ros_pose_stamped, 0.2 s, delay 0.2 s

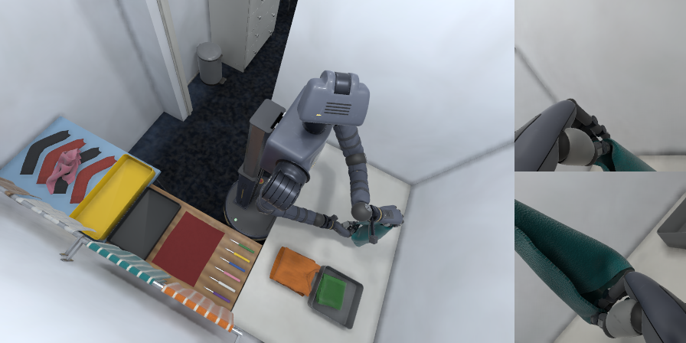R 517 16 928, 57 81 -13, 81 -58 -8, 0, tips 15 41 125, 22 51 126, 6 50 125, -12 47 122, -27 49 109. L 554 -5 1170, 50 21 -84, -69 -48 -54, 0, tips 14 -41 125, 22 -55 127, 2 -52 126, -13 -47 122, -28 -49 109. Base. Camera 48 -497 2085, -10 38 -92, 85 51 12
right_pose: {position: {x: 0.5168, y: 0.0155, z: 0.9282}, orientation: {x: -0.681, y: -0.322, z: -0.571, w: 0.328}}
right_gripper: {position: 0.0000}
right_thumb: {thumb_x: 0.0148, thumb_y: 0.0409, thumb_z: 0.1247}
right_index: {index_x: 0.0218, index_y: 0.0508, index_z: 0.1258}
right_middle: {middle_x: 0.0064, middle_y: 0.0497, middle_z: 0.1247}
right_ring: {ring_x: -0.0125, ring_y: 0.0473, ring_z: 0.1218}
right_little: {little_x: -0.0274, little_y: 0.0491, little_z: 0.1094}
left_pose: {position: {x: 0.5535, y: -0.0049, z: 1.1700}, orientation: {x: -0.841, y: 0.460, z: -0.177, w: 0.224}}
left_gripper: {position: 0.0000}
left_thumb: {thumb_x: 0.0140, thumb_y: -0.0407, thumb_z: 0.1249}
left_index: {index_x: 0.0219, index_y: -0.0550, index_z: 0.1269}
left_middle: {middle_x: 0.0017, middle_y: -0.0524, middle_z: 0.1261}
left_ring: {ring_x: -0.0126, ring_y: -0.0472, ring_z: 0.1218}
left_little: {little_x: -0.0281, little_y: -0.0490, little_z: 0.1092}
base: {forward: 0.0000, left: 0.0000, turn_left: 0.000}

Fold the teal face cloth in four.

right_pose: {position: {x: 0.5016, y: -0.0006, z: 0.9436}, orientation: {x: -0.684, y: -0.402, z: -0.538, w: 0.286}}
right_thumb: {thumb_x: 0.0219, thumb_y: 0.0870, thumb_z: 0.0940}
right_index: {index_x: 0.0176, index_y: 0.0227, index_z: 0.1110}
right_middle: {middle_x: 0.0048, middle_y: 0.0372, middle_z: 0.1176}
right_little: {little_x: -0.0275, little_y: 0.0490, little_z: 0.1094}
left_pose: {position: {x: 0.5478, y: 0.0167, z: 1.1695}, orientation: {x: -0.850, y: 0.445, z: -0.197, w: 0.203}}
left_thumb: {thumb_x: 0.0220, thumb_y: -0.0877, thumb_z: 0.0948}
left_index: {index_x: 0.0186, index_y: -0.0247, index_z: 0.1115}
left_middle: {middle_x: 0.0054, middle_y: -0.0380, middle_z: 0.1182}
left_ring: {ring_x: -0.0125, ring_y: -0.0466, ring_z: 0.1211}
left_little: {little_x: -0.0280, little_y: -0.0490, little_z: 0.1092}
